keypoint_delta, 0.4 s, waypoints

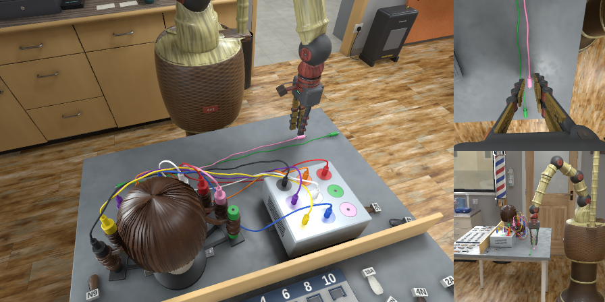R 228 613 667, 3 100 1, -27 0 96, 22. Base. Camera 674, -2 74 68, 100 2 0

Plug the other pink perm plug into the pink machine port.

R501535501501500498502501498 B500500500
